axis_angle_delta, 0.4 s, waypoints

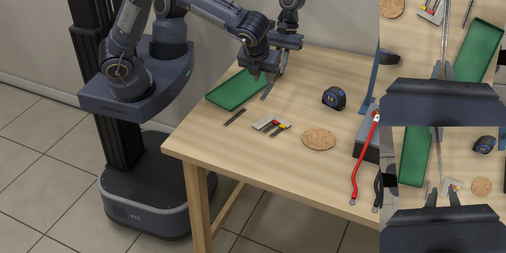R 537 -150 949, 3 37 -93, 100 -6 0, 28. L 541 27 874, -3 -38 -93, -100 7 1, 10. Camera 850 -1216 1714, -36 67 -65, 91 41 -8

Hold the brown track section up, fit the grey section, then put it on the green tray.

right position: -0.6 -2.5 2.1; rotation: -0.49 0.76 0.43 0.1
left position: -7.0 3.3 -1.0; rotation: -0.02 -0.02 -1.00 14.9; gripper: 0.0
